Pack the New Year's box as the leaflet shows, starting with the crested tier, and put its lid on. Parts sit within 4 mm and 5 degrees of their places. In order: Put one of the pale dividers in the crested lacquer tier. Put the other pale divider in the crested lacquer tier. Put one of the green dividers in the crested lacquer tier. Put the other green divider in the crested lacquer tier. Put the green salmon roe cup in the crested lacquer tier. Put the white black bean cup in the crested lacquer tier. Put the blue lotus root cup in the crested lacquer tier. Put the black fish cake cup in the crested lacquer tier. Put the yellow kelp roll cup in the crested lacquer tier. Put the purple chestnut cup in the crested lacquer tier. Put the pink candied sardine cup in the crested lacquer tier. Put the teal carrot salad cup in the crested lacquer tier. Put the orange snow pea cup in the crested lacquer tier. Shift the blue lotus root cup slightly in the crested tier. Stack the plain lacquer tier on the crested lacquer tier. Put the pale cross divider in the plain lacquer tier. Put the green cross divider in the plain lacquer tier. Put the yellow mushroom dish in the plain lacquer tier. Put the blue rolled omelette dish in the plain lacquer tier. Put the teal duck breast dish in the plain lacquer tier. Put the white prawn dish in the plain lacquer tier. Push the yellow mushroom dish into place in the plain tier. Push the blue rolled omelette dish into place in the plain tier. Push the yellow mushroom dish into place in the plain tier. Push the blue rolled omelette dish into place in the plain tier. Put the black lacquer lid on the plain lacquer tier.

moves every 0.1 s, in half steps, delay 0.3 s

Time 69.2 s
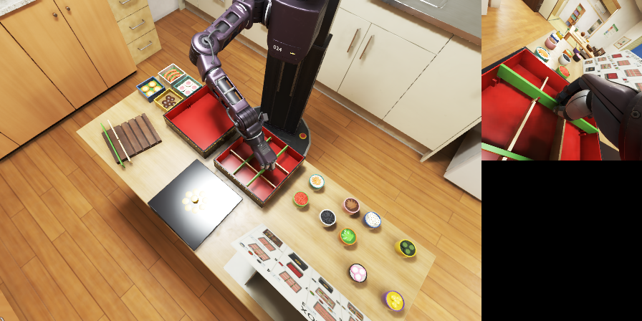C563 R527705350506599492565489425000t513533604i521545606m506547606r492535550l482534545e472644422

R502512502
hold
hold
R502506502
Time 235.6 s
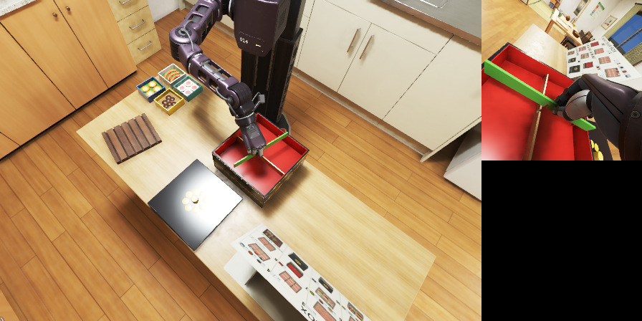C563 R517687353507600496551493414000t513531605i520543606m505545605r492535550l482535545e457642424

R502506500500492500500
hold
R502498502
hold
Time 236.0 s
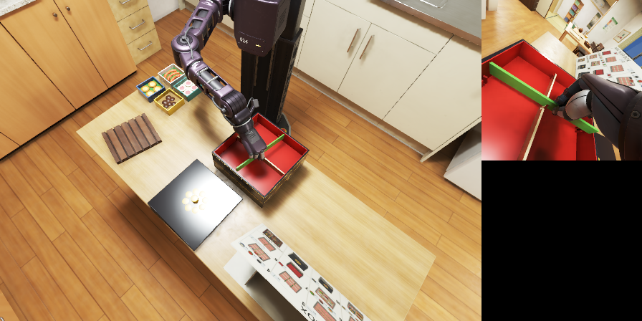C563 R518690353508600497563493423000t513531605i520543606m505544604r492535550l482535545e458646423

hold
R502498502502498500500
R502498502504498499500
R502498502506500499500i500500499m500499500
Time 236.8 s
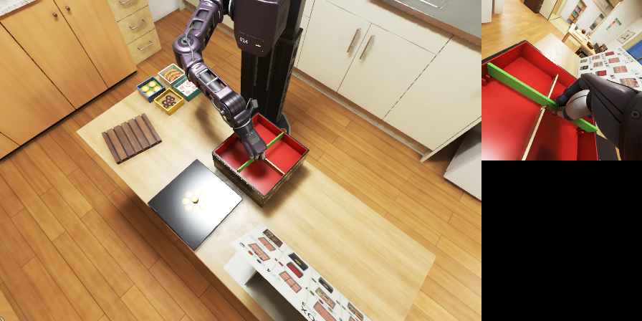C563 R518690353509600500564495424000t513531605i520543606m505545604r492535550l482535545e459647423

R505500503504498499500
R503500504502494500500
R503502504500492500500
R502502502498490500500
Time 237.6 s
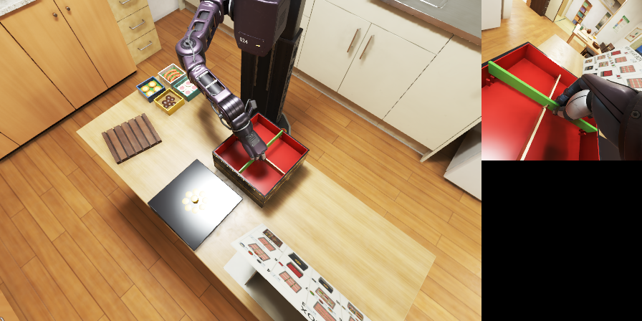C563 R518690353509599505569497428000t513531605i520543606m505545605r492535550l482535545e462648422

hold
R502500502498498502500
R500500502497498505500
R500500502497498505500
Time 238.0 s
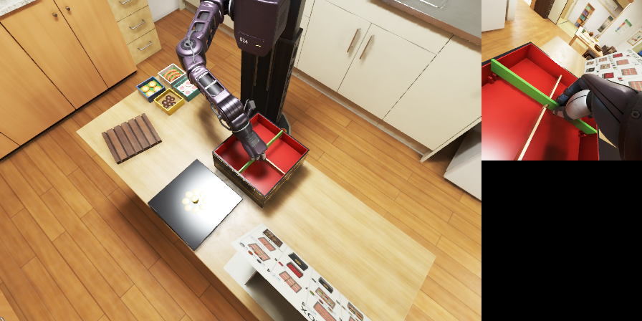C563 R518690353509599505570497429000t513531605i520543606m505545605r492535550l482535545e462648422

hold
hold
R502498502500504500500
R502498502500506498500
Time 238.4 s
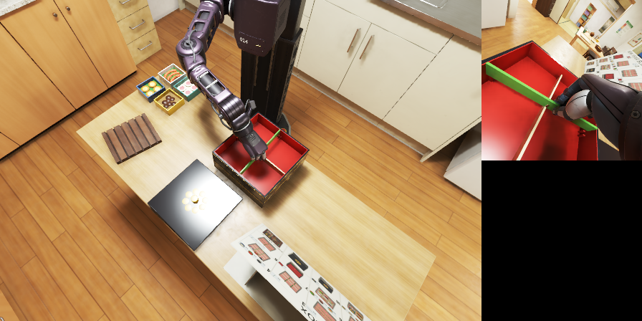C563 R518691353507600503571497430000t513531605i520543606m505545605r492535550l482535545e462648422

R500498502500508498500
R500498502500506498500
R502498502500504498500
hold
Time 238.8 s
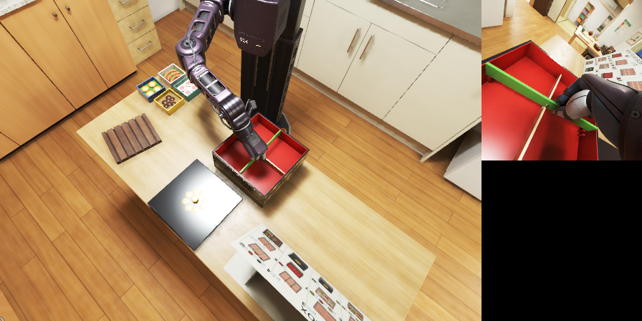C563 R518691353508600503568497427000t513531605i520543606m505545605r492535550l482535545e461648423

hold
R502502502
R502506502500502500500
R502514502
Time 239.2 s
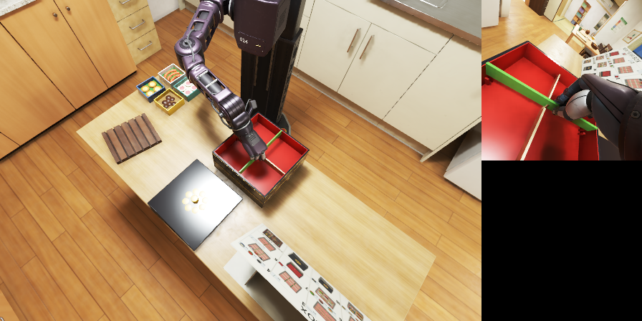C563 R518691353509600503567496426000t513531605i520543606m505545605r492535550l482535545e460648423

R502516502
R502512502
hold
hold
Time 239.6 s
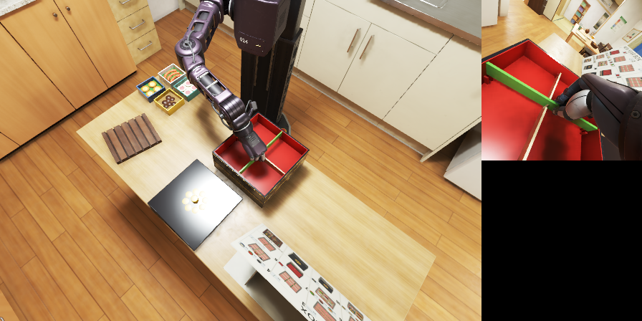C563 R518693353509600503566496425000t513531605i520543606m505545605r492535550l482535545e460649423

hold
R500506502498500500500
R500512502496500499500
R500510502
hold
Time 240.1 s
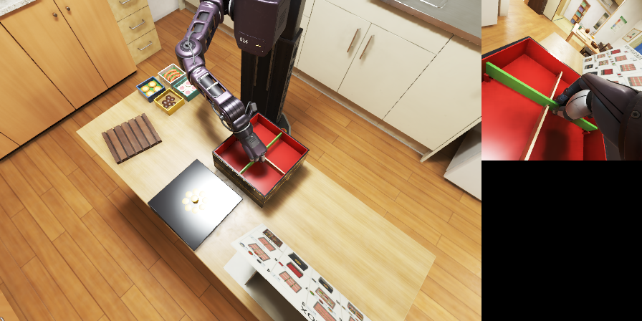C563 R518694353509600503566496425001t513531605i520543606m505545605r492535550l482535545e460650423

hold
R500506502
R500514502
R500512502500500498500
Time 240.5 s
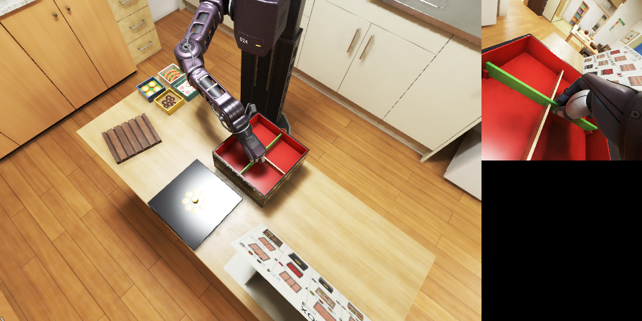C563 R518696353510600501566494425001t513531605i520544606m505545605r492535550l482535545e459651423

hold
R502500502500500500500
R502500502
hold
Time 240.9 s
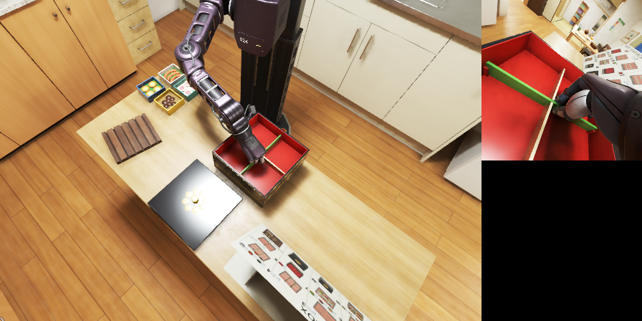C563 R518698353511599501566494425000t513532605i520544606m505545605r492535550l482535545e459653424

Rt501504499
Rt501500500i500501500m500499500
Rt500498500i500502501m500502500
Rt500496500i501507501m500505500
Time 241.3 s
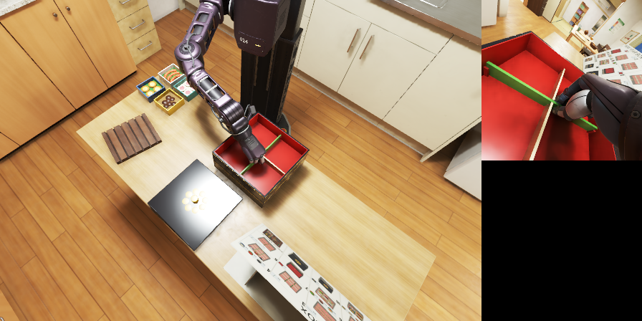C563 R518698353510599501566494425001t513531605i520544606m505546605r492535550l482535545e459652423

Rt500492499i499513500m500511500r500500501l500500501
Rt500494499i499510499m500508500r500500502
Ri500506499m500503501l501498503
Rt500499500i501501499
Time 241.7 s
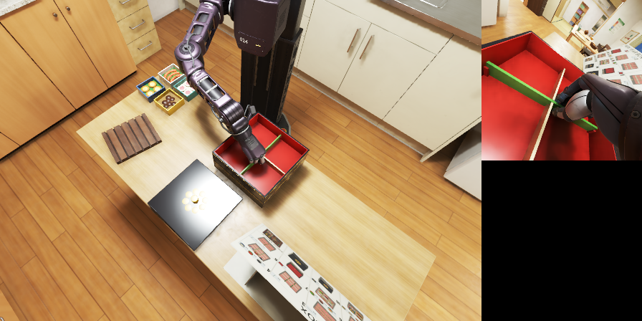C563 R518698353510599501566494425010t513527605i520549607m505551605r492535550l482535545e459653423

R502490502t500501500m500499500r500500502l500499503
R502476502i500499500l500500502e501480496
R502460502
R502446502r499500502l500500501
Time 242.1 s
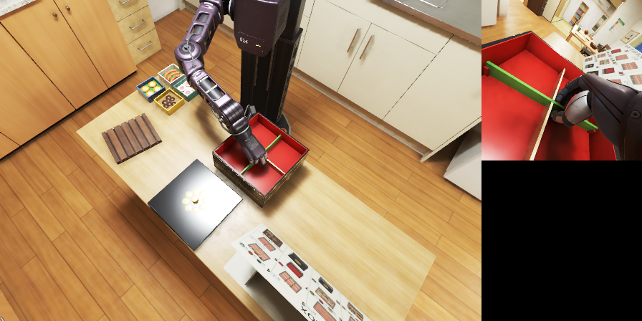C563 R518697353510599501566494425018t513524604i520555605m505554606r492535552l482533548e459652423

R500446502l500500501
R502454502
R502470502
Rr500499501
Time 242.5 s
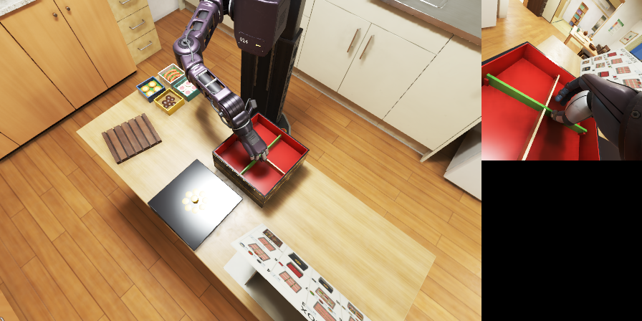C563 R518687353510599501566494425017t513525604i520554606m505554605r491534554l482533549e459646423

hold
hold
hold
hold
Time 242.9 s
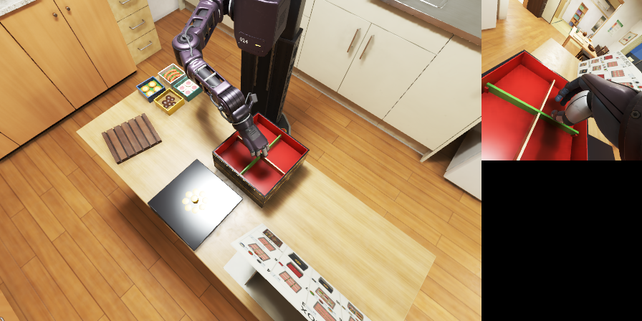C563 R518684353510599501566494425017t513525604i520554606m505554605r491534556l482533550e459644423

Rt500494502i501509501m500504501r500500501
Rt500476501i500526499m500519501r500501513l500499504
Rt499459494i499541492m499534497r498521536l499506525
Rt499455486i498543486m498544489r497558537l495535538
Rt499466484i497528487m498537486r497573518l491567520
Rt500482488i498517490m499522490r500557497l491564497
Rt501493494m500511493r502522493l495539482
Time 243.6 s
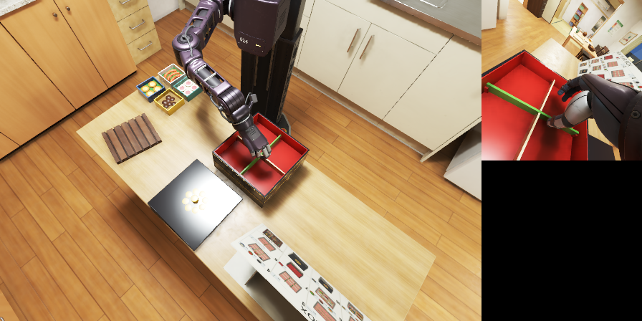C563 R518684353510599501566494425075t512495604i520586603m505579605r490541582l482533566e459644423

Rt501498497r501509495l501513487
R500496502t501502502i500493505m500494505r500497503l504497503
R493480507t500510508i500488509m500489509r500494505l504496505
R483468518t500511509i500493506r500493506l502495505
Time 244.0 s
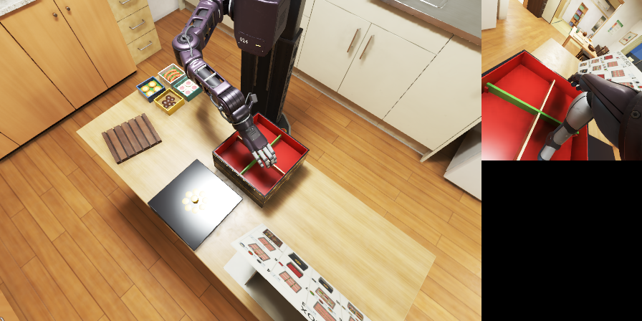C563 R518684353510599501566494425080t512469590i517610590m503609592r490606590l472602574e459644423

R459470539500498502500i500494504r500495503l500497503e440476527
R437484560500496502500t500502501i500497501m500499500r500496503l500498502e414482540
R421500571500496502500t500510503i500490504m500495501
R416510577500496502500t500499499i500499501m500499500
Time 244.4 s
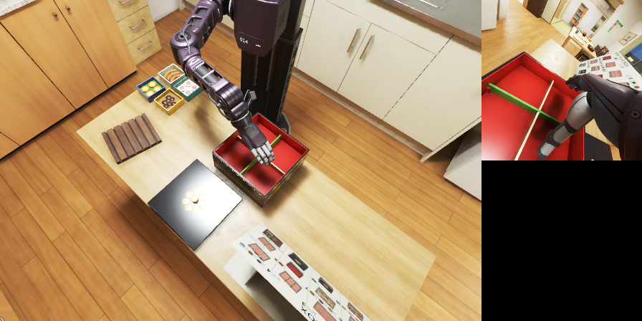C563 R516680355510599501566494425080t513478597i517601597m504600600r490602595l476597579e453641425

R416514577501496504500t500504502i500498501m500498501
R416516577501496504500t501514504i500493502m500496501e413506575
R416516577501496504500t500499500i500501500m500501500e420506580
R416518579501494504500t500494498i500504499e428510584
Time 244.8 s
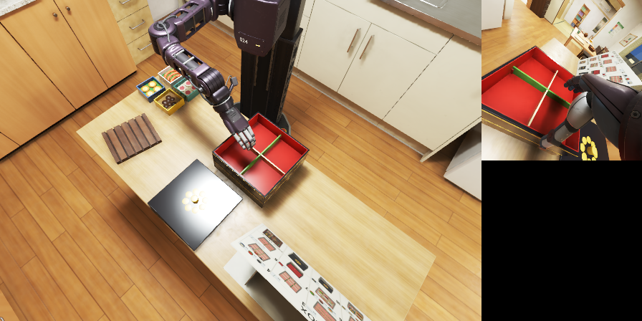C563 R499680370508600500568495427080t513483599i517595600m504597600r490598597l476596580e433641437

R416520577e436514587
R416518577502496502500i500502499
R416516577501496504500t500499499
R416516577501494504500
